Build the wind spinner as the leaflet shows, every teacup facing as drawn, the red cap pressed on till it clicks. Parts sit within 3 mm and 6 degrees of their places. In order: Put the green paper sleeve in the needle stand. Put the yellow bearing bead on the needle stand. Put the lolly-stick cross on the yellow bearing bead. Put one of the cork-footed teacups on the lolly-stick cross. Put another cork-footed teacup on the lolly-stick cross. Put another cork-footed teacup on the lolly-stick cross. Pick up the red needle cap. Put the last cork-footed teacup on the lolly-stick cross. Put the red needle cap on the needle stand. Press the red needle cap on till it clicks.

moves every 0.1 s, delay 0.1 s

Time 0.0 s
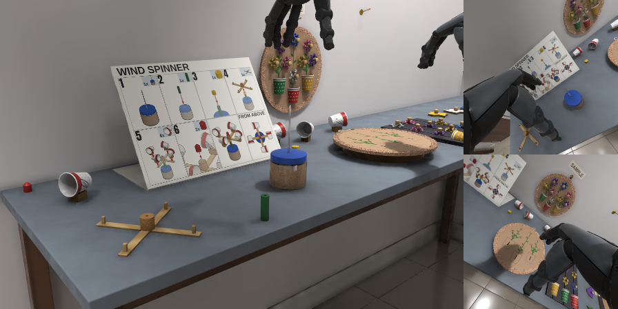C516 R635524537499600500438499579096t517487622i529606624m506607625r482607621e698547495 L534508470500600500562500422096t517513622i529394623m506393625r482393621e556455360

hold
L499500499
L493500495500499501500
L483501487500498502500
L474504479501497503500
L468507472501496503500e506524479
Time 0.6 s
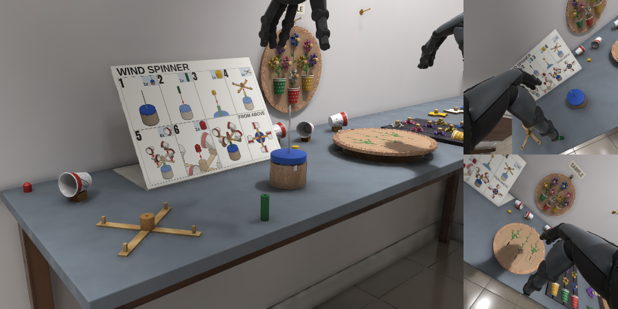C516 R635524537499600500438499579096t517487622i529606624m506607625r482607621e698547495 L530508468499600500563500423096t517513622i529394623m506393625r482393621e556457357

L465512467501495503500e507533477
L466519464500495503500e508540478
L470528464499496502500e510545479
L476535468e512551484
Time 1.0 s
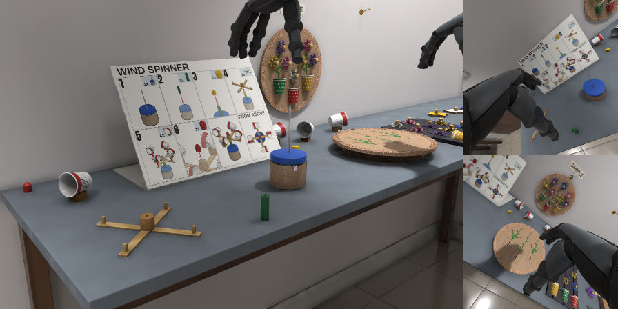C516 R635524537499600500438499579096t517487622i529606624m506607625r482607621e698548495 L515514454494600501568504427096t517513622i529394623m506393625r482393621e560470348

L485541475500499499500e512554490
L494545484499501498500e512553496
L502545494499503498500e511551503
L508543502499504497500e511548507
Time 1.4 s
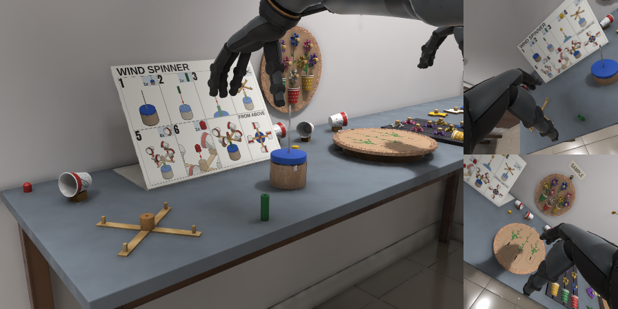C516 R635524536499600500438499579096t517487622i529606624m506607625r482607621e699547496 L508531442495600500569503428096t517513622i529394623m506393625r482393621e565493343

L511536508500505497500e510539509
L512529511500505498500e508531510
L511521510500504499500e506523509
L507511506e504514505
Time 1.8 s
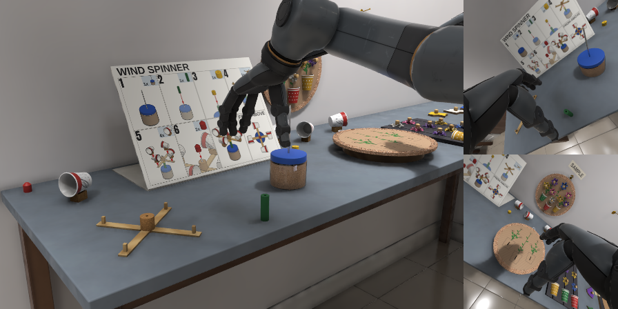C516 R635524537499600500438499579096t517487622i529606624m506607625r482607621e699547496 L513548445499600500564500423096t517513622i529394623m506393625r482393621e569511347

L503504502
hold
hold
hold
Lr501507501
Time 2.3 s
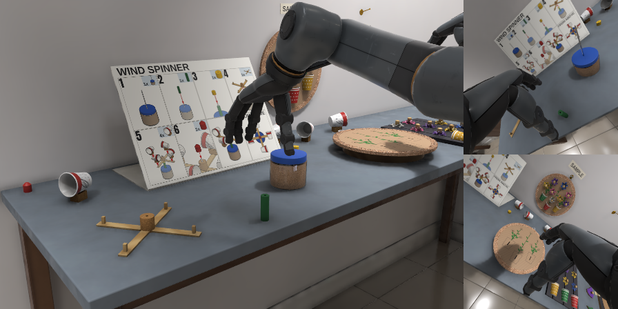C516 R635524537499600500438499579096t517487622i529606624m506607625r482607621e699547496 L515551447500600500563500422096t517513622i529394623m506393625r482393621e570515348

Lr503532498
Lr505561475
L500500500500501500500r504556450
Lr502532453
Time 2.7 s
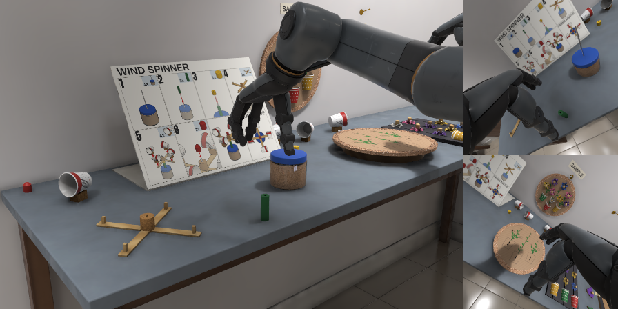C516 R635524537499600500438499579096t517487622i529606624m506607625r482607621e699547496 L515551447500600500562500422096t517513622i529394623m506393625r486443609e570515348

hold
Lr500502492
Lr500499495
L500506500t500495501i500504501m500505500
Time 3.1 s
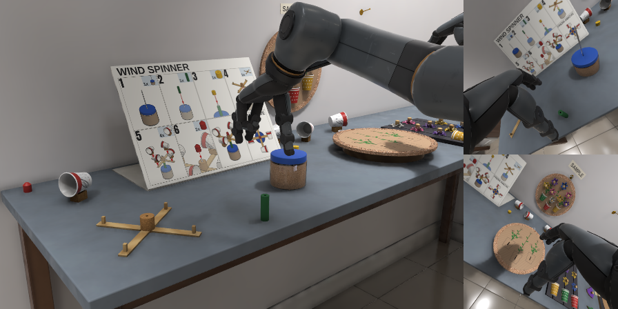C516 R635524537499600500438499579096t517487622i529606624m506607625r482607621e699547496 L515551447500600500562500421096t517513622i529394623m506393625r487461570e570515348

L500518500t500490502i499510501m500511500
L500529500500500499500t500487502i499511501m500512500
L500535500t500488501i499512500m500512500
L501533500501500500500i499511500m500512500
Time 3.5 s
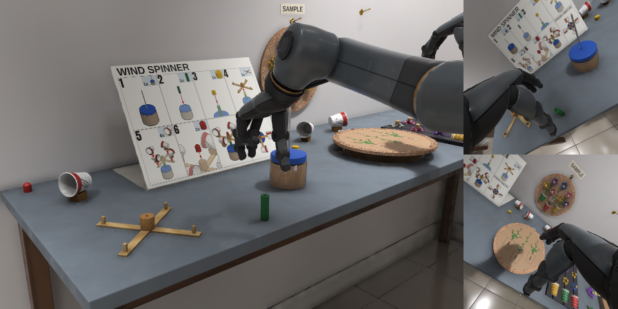C516 R635524537499600500438499579096t517487622i529606624m506607625r482607621e699547496 L515558447500600500562499421085t517505623i528404625m506403625r487460567e571517348

L501525500i499511500m500512500
L500514500t500497498i499512500m500512500
L500505500t500492499i499512500m500512500
L500501500t500489500i499512500m500512500
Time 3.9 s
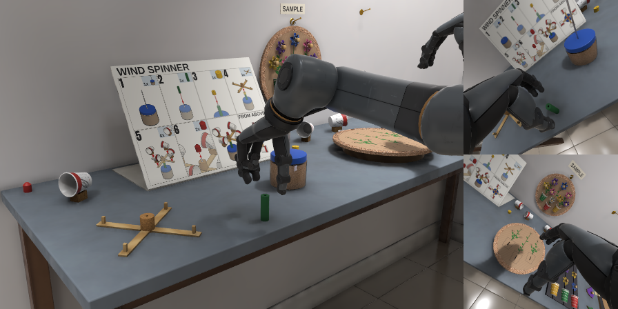C516 R635524537499600500438499579096t517487622i529606624m506607625r482607621e699547496 L515569447500600500562500421059t517495624i527420625m506419625r487460567e574521349

Lt500488500i500505500m500505500
Lt500489500i500504500m500504500
Lt500501500m500501500
L501504500t500498499i500504499m500505499r500500498
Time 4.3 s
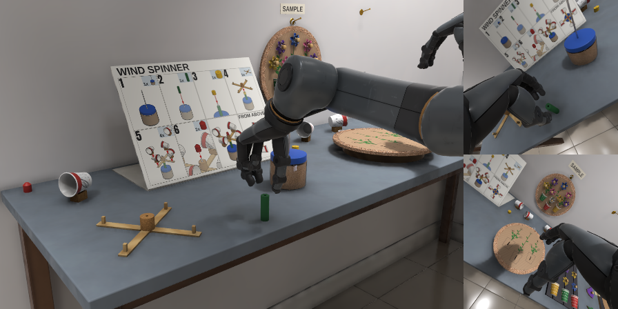C516 R635524537499600500438499579096t517487622i529606624m506607625r482607621e699547496 L515569447500600500562500421037t517482624i526428625m506428625r487460567e574521349

L501514500t499500500i500501500m500501500r500500499
L501520500t500492500i500504500m500505500r500500501
L501518500t500488500i500504500m500504500r500500501
L501513501t500488500i500505500m500505500
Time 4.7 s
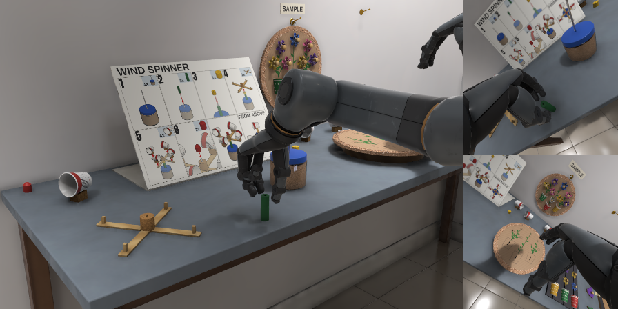C516 R635524537499600500438499579096t517487622i529606624m506607625r482607621e699547496 L515576447501600500562500421031t517479624i525432625m506432625r487460567e575523350

Lt500491500i500505500m500505500
L500501500t500497500i500505500m500505500
Lt500497500i500505500m500505500
Lt500496500i500504500m500504500
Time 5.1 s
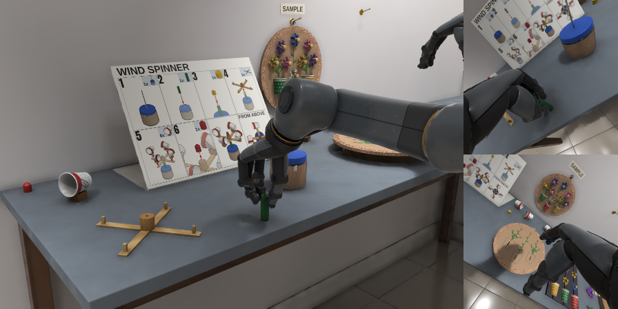C516 R635524537499600500438499579096t517487622i529606624m506607625r482607621e699547496 L516578447500600500562500421014t517469624i525438625m506438624r487460567e576524350

Lt500501500i500501500m500501500
Lt500496499i500503499m500502499r500500499
Lt500494498i500503499m500503499r500500497
Li500503499
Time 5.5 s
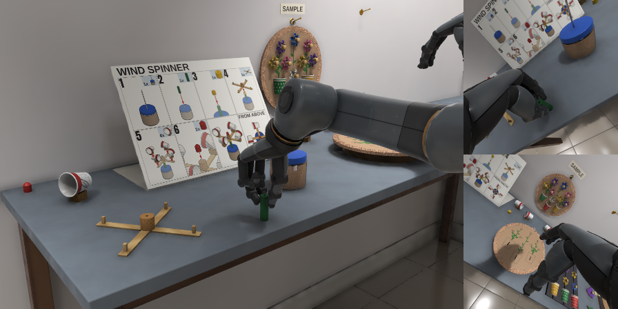C516 R635524537499600500438499579096t517487622i529606624m506607625r482607621e699547496 L516578447500600500562500421009t517467623i525441624m506441624r487460566e576524350

Lr500500497
Li500503499m500503499r500500497
Lr500500497
L500499500t501496499r500500497
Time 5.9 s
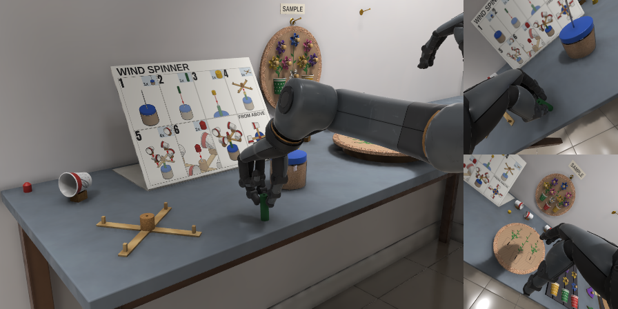C516 R635524537499600500438499579096t517487622i529606624m506607625r482607621e699547496 L516578447500600500562500421007t517466623i525441624m506441624r487460562e576524350

L500489500
L500476501r500499498
L503460506500502500500
L506449514500505500500
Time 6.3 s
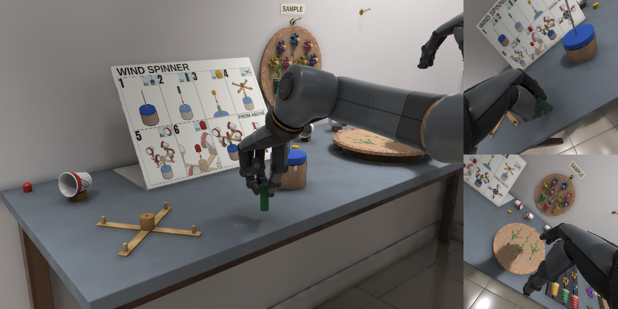C516 R635524537499600500438499579096t517487622i529606624m506607625r482607621e699547496 L516571447500600501562500421007t517466623i525442624m506442624r487459559e575522350

L508445523500507501500t500496499r500499499
L510447529500509501500
L512450535501511501500
L514454539501513501500
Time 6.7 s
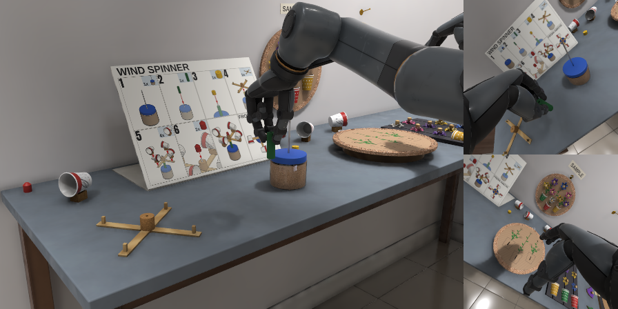C516 R635524537499600500438499579096t517487622i529606624m506607625r482607621e699547496 L519547458499600501552501415007t517466623i525442624m506442624r487458558e566516353

L516458542501514501500
L516462545501514500500
L516468547501514500500
L516475546502514501500
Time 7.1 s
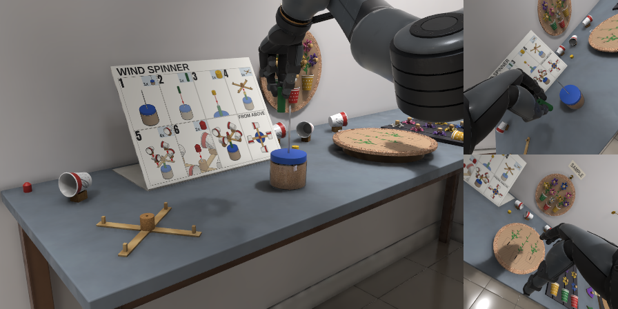C516 R635524536500600501438499579096t517487622i529606624m506607625r482607621e699547496 L525532475498600502536503407007t517466623i525442624m506442624r487458558e553510367

L514487540502513501500
L512499533502511500500
L507508520502507500500
L503512509
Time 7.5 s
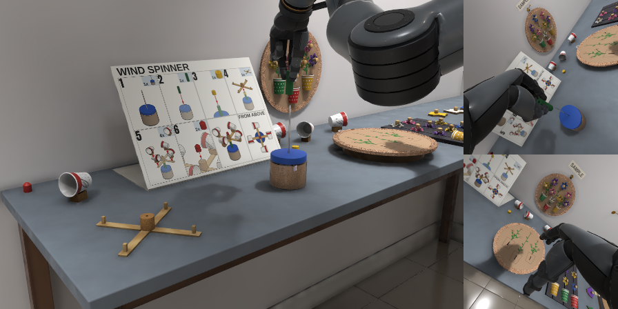C516 R635524537500600500438499579096t517487622i529606624m506607625r482607621e699547496 L532526494498600504516504401007t517466623i525442624m506442624r487458558e546509383

L501509502
L501503500500500500500
hold
hold
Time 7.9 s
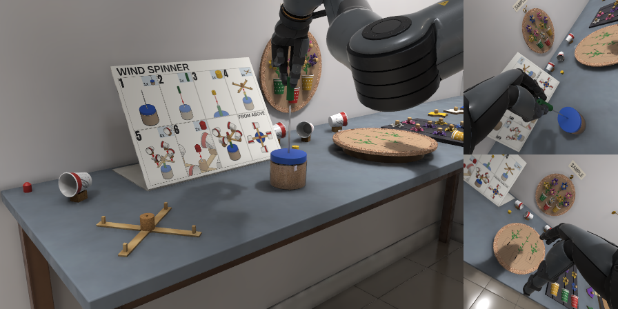C516 R635524536500600500438499579096t517487622i529606624m506607625r482607621e699547496 L532529495498600505514505401007t517466623i525442624m506442624r487458558e546510384

L500504499499500500500
L500507498
L499508499499500500500
L500507500
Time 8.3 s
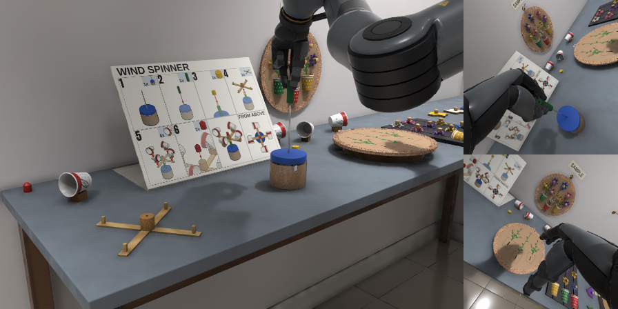C516 R635524537499600500438499579096t517487622i529606624m506607625r482607621e699547496 L532530494498600504514504401007t517466623i525442624m506442624r487458558e547511384

L500506500
L500506500
hold
hold
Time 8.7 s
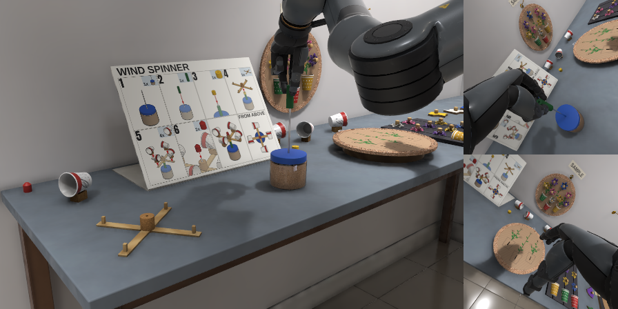C516 R635524537499600500438499579096t517487622i529606624m506607625r482607621e699547496 L532534494498600503514504401007t517466623i525442624m506442624r487458558e547511384

hold
L501513500
L501527500
L500534500
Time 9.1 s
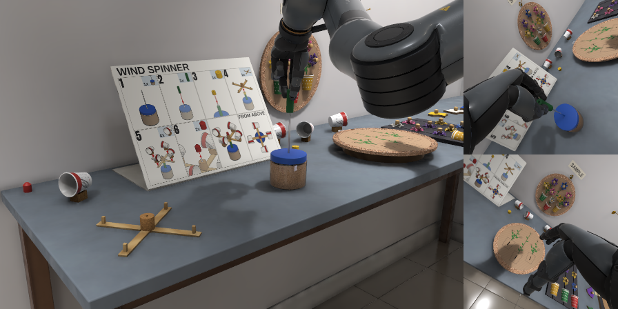C516 R635524537499600500438499579096t517487622i529606624m506607625r482607621e699547496 L532538494498600503514503401007t517466623i525442624m506442624r487458558e548512383

L499536500
L499535500t499496499i500502500
L500533500
L500525500500500501500
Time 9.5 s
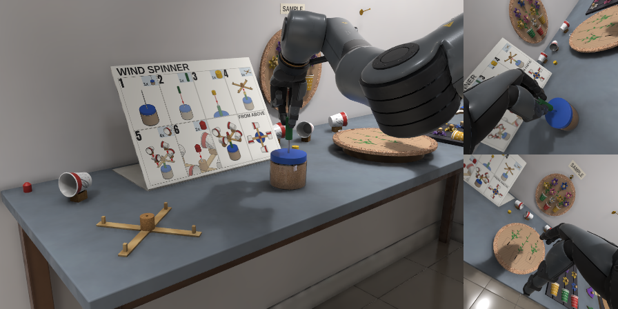C516 R635524537499600500438499579096t517487622i529606624m506607625r482607621e699547496 L532553494498600503514504401008t517466623i525442624m506442624r487458558e551518382

L500518500
L500509500t500499500i500501500m500501500
Lt500501500i500499500m500499500
Lt500501500i500498500m500498500
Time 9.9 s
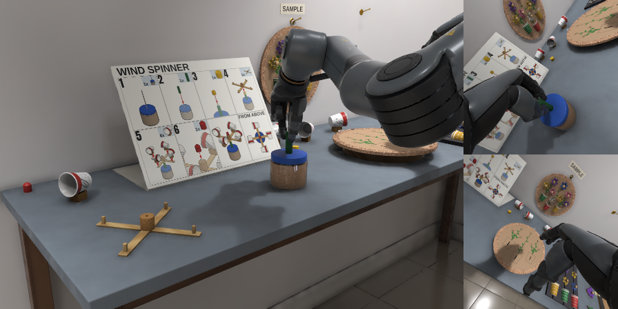C516 R635524537499600500438499579096t517487622i529606624m506607625r482607621e699547496 L532559494497600503514504401008t517467623i525442625m506442624r487458558e553520381

Lt500502500i500497500m500498500
Lt500502500i500497500m500497500
Lt500505500i501494500m500494500r500500501
Lm500494500r500501504
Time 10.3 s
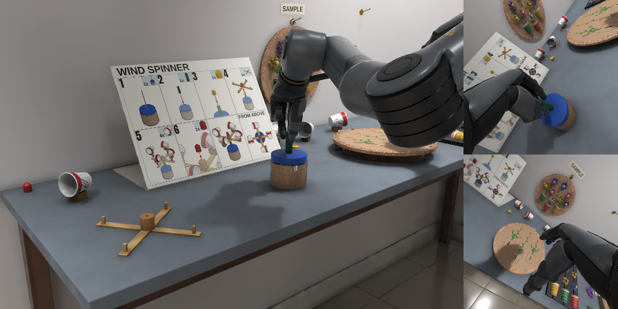C516 R635524537499600500438499579096t517487622i529606624m506607625r482607621e699547496 L532559494497600503514504401014t516469623i525438625m506439624r487458558e553520381

Lr500502506
L500500500r500502506
Lr500501504
hold
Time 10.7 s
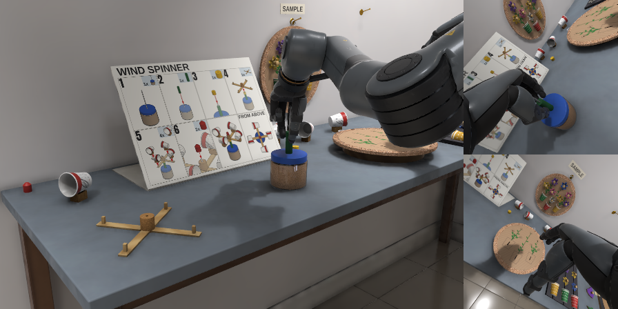C516 R635524537499600500438499579096t517487622i529606624m506607625r482607621e699547496 L532559494497600503514504401022t516472623i525434625m506434624r487460565e553520381

Lr500500501
Lr500500501
hold
L500497500
L500486500
L500473500t500503500i500497500m500497500
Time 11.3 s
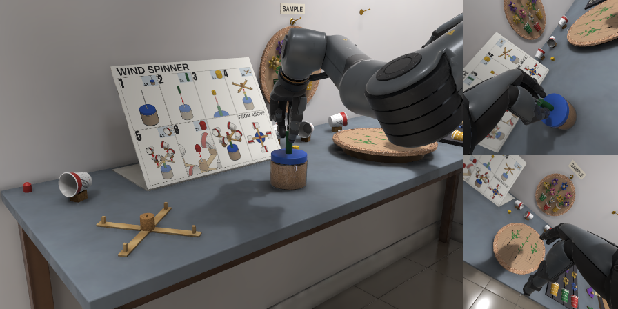C516 R635524537499600500438499579096t517487622i529606624m506607625r482607621e699547496 L532559494497600503514504401022t516473623i525434625m506434624r487460566e553520381

L501461500t500509500i501491500m500491500
L501456498
L500462492499501500500
L499474483499503500500
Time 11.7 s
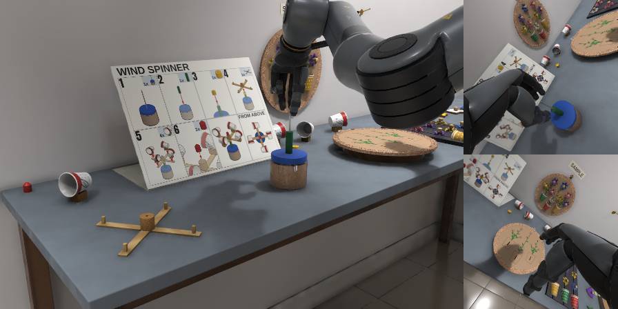C516 R635524537499600500438499579096t517487622i529606624m506607625r482607621e699547496 L532543494497600503514504401036t516479623i526427625m506427624r487460567e549515382

L498484466500505499500
L498491450499508499500
L498496441499509499500
L498499438499510499500e525491450
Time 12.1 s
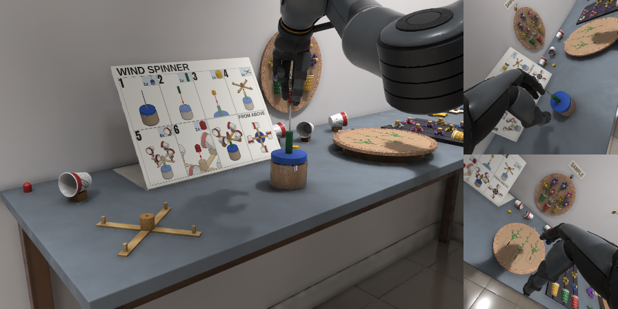C516 R635524537499600500438499579096t517487622i529606624m506607625r482607621e699547496 L531535480498600503507503400040t516481623i526425625m506425624r487460567e550509370

L497502437499510499500e530499457
L497504437498510499500e533505462
L497507436498510500500
L497508437498510500500
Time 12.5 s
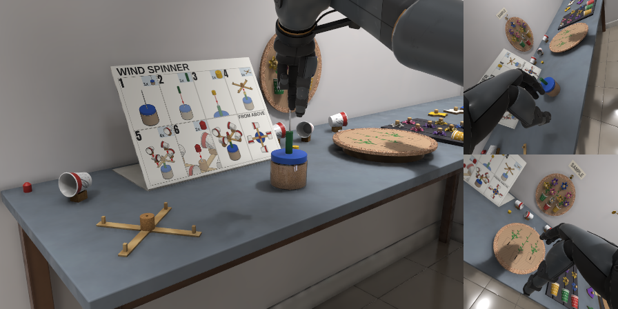C516 R635524537499600500438499579096t517487622i529606624m506607625r482607621e699547496 L530536450499600502490502401040t516481623i526425625m506425624r487460567e563508350

L497510440498510499500
L497513444498509499500
L497514453498507499500
L498515464499506499500
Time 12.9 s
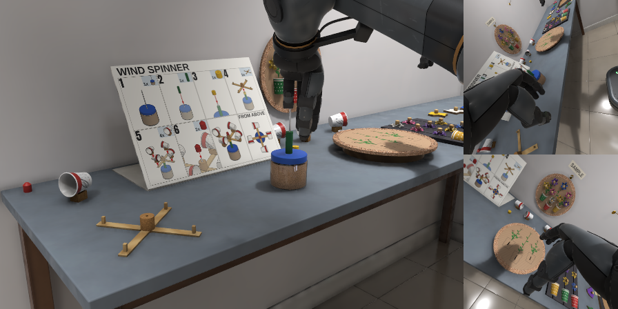C516 R635524536499600500438499579096t517487622i529606624m506607625r482607621e699547496 L529540425499600501476501403040t516481623i526425625m506425624r487460567e578512339

L499515477499504499500
L499513488
L499507495
hold
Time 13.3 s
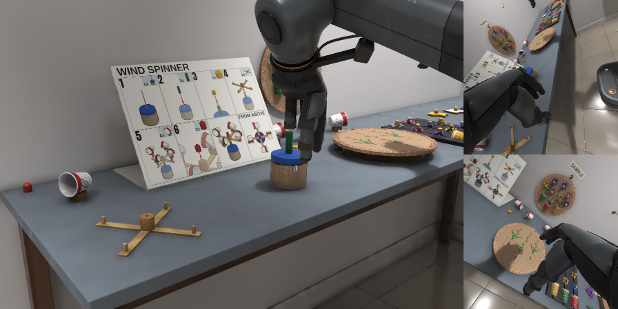C516 R635524536499600500438499579096t517487622i529606624m506607625r482607621e699547496 L529546416500600500472500404040t516481623i526425625m506425624r487460567e584513337

hold
hold
B500500503
B500500511
B500500523
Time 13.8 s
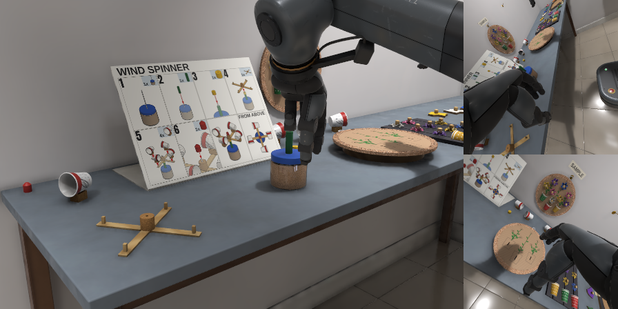C516 R635524536499600500438499579096t517487622i529606624m506607625r482607621e699547496 L529546415500600500472500404040t516481623i526425625m506425624r487460567e584513337

B500500536
R499499499 L500501498 B500500547
B500500556
R499500499 B500500563
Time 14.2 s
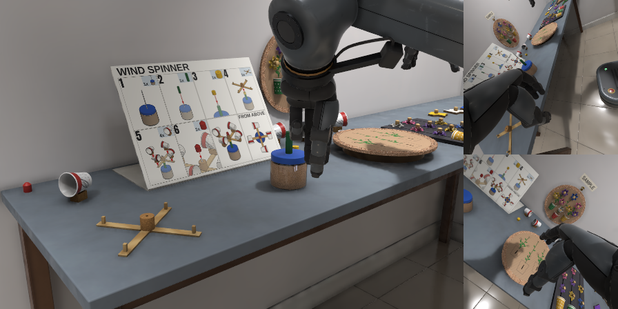C516 R621524532499600500429499571096t517487622i529606624m506607625r482607621e691547498 L530546399500600500484500401040t516481623i526425625m506425624r487460567e593513329

B500500569
B500500575
L501499499 B500500577
B500500578
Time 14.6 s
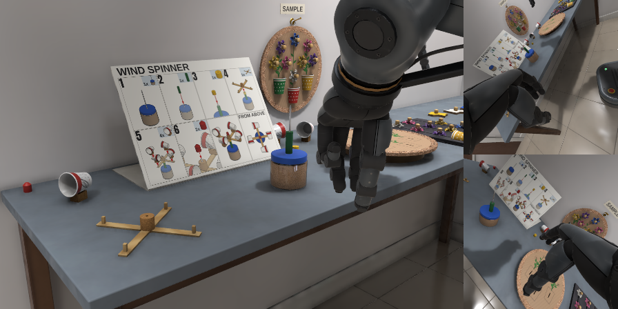C516 R597524519499600500416499554096t517487622i529606624m506607625r482607621e674547502 L537546370500600500505500400040t516481623i526425625m506425624r487460567e612513316

B500500577
L500500500 B500500574
B500500569
B500500562
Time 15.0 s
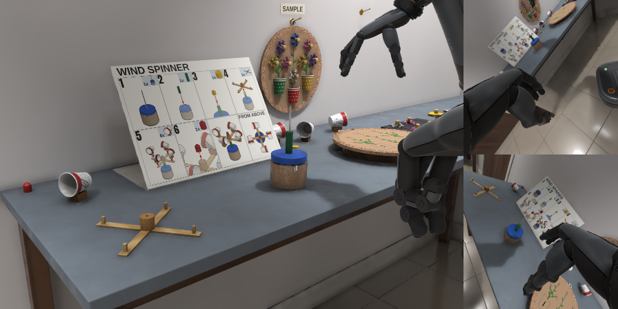C516 R576524501499600500406499534096t517487622i529606624m506607625r482607621e654547501 L551546342500600500528500404040t516481623i526425625m506425624r487460567e637513306

L500500501 B500500553
B500500543
L499499501 B500500532
L499499501 B500500521
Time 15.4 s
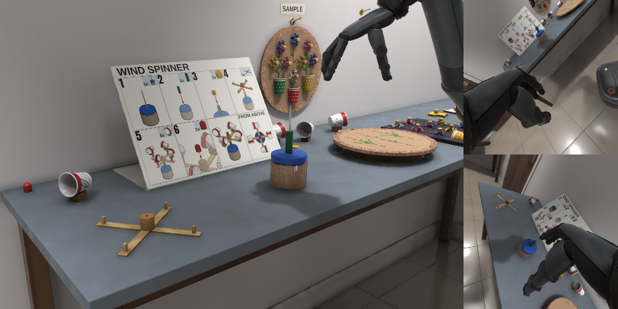C516 R564524485499600500402499519096t517487622i529606624m506607625r482607621e640547498 L564546325500600500542500409040t516481623i526425625m506425624r487460567e657513302

R501500501 B500500510
R501500502 L499500502 B505500502
B515500499
B528500499
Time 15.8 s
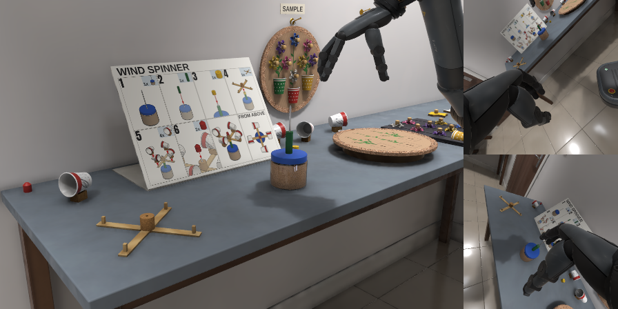C516 R562524483499600500401499516096t517487622i529606624m506607625r482607621e636547496 L566546322500600500545500411040t516481623i526425625m506425624r487460567e660513302

B539500499
L496502500 B549500499
B556500499
B561500499
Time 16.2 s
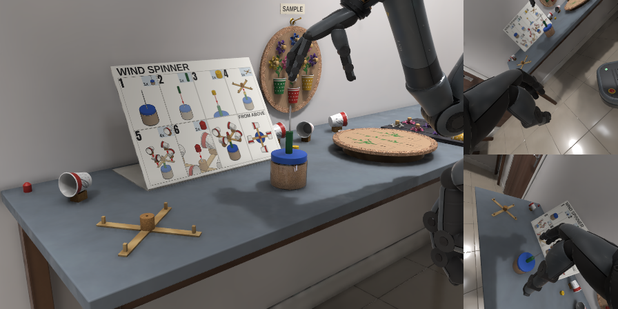C516 R546524486499600500401499516096t517487622i529606624m506607625r482607621e621547499 L550546325500600500545500410040t516481623i526425625m506425624r487460567e644513305

B563500499
B563500499
B559500499
B554500499
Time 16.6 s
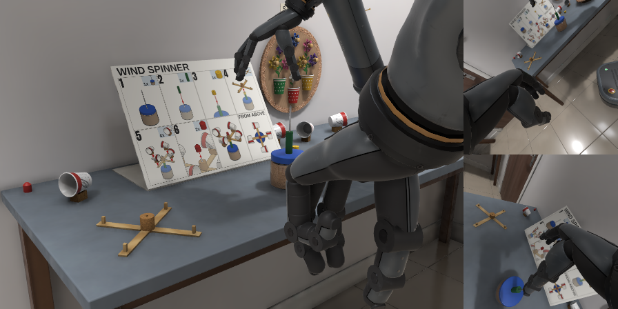C516 R516524491499600500401500516096t517487622i529606624m506607625r482607621e594547503 L519546330500600500544500410040t516481623i526425625m506425624r487460567e617513309

B546500500
B535500500
B524500500
B512500500
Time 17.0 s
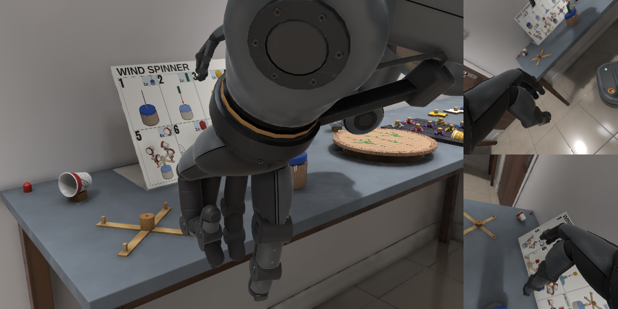C516 R497524494500600500401500517096t517487622i529606623m506607625r482607621e574547507 L500546333501600500544500410040t516481623i526425625m506425624r487460567e596513312

B503500496
B499500488
B499500476
L499500501 B500500464
